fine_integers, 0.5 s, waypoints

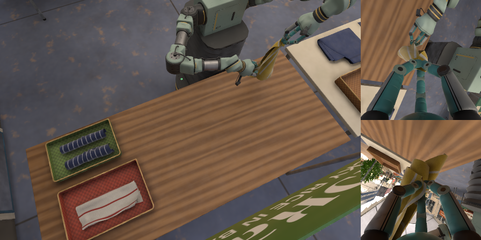R 474 -2 210, 6 78 -62, -100 5 -3, 0, tips 0 -6 148, 7 6 148, -7 6 148. L 495 62 442, -22 -36 -91, -49 -76 42, 0, tips 0 7 148, 7 0 147, -8 -5 149. Base. Camera 933 -688 1203, -34 16 -93, 42 91 1
47389,-159,21016,-16389,16923,7621,0,0,-606,14805,706,589,14814,-651,558,14823,49452,6237,44180,26073,-7565,-1618,0,0,733,14782,696,-6,14722,-808,-498,14852,0,0,0

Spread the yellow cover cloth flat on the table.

48533,-4789,22354,-17310,17854,5818,2115,0,1447,13541,-1734,-955,12954,1768,-1022,12930,50519,6839,43003,26602,-6847,-1395,2111,0,-1300,13585,-1808,1052,12911,1909,1065,12866,-1,5,1
